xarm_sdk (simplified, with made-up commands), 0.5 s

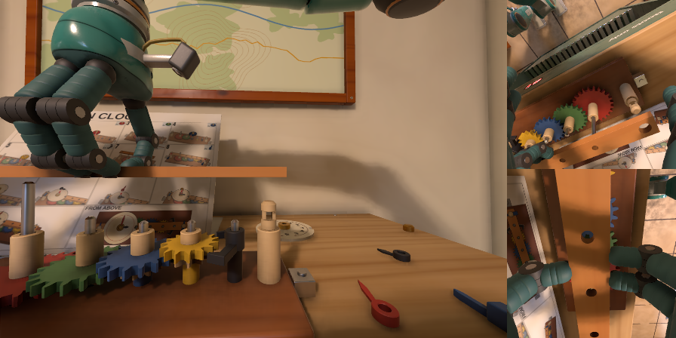R 374 122 119, 1 0 -100, -100 1 -1, 28, tips 0 -24 129, 12 21 131, -12 21 131. L 275 253 167, 1 1 -100, 54 84 1, 126, tips 0 75 145, 12 -74 147, -12 -74 147. Base. Camera 197 -6 123, 100 -6 2, -6 -100 0
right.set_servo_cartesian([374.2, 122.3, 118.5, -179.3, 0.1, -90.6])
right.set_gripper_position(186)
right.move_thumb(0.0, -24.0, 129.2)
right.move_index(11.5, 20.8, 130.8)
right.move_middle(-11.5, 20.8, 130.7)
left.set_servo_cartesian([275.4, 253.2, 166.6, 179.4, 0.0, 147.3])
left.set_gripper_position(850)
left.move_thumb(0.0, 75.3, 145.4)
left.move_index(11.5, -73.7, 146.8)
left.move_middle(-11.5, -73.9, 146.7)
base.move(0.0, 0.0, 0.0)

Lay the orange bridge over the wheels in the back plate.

right.set_servo_cartesian([373.3, 122.2, 95.8, -179.5, 0.1, -90.6])
right.set_gripper_position(87)
right.move_thumb(0.0, -18.9, 127.2)
right.move_index(11.5, 16.5, 129.3)
right.move_middle(-11.5, 16.5, 129.4)
left.set_servo_cartesian([275.7, 253.2, 166.4, 179.4, 0.0, 147.3])
left.set_gripper_position(846)
left.move_thumb(0.0, 75.2, 145.5)
left.move_index(11.5, -74.0, 146.6)
left.move_middle(-11.5, -74.4, 146.3)
